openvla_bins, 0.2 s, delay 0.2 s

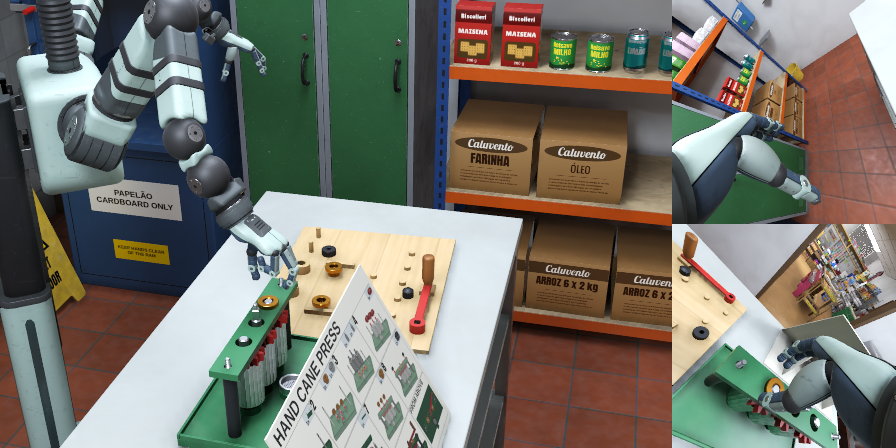R -107 90 1604, 3 89 46, 91 16 -38, 47, tips 13 10 105, 20 69 105, 5 69 105, -8 33 55. L -227 -365 2339, 2 88 47, -93 19 -31, 81, tips 13 10 103, 18 -89 104, 3 -89 105, -11 -90 102. Base. Camera 1013, -3 -88 -47

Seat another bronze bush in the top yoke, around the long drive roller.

139 122 162 127 115 121 155 128 128 128 128 128 128 128 128 128 128 128 128 128 128 128 128 128 128 255 128 128 128 128 128 128 128 128 128 128 128 128 128 128 128
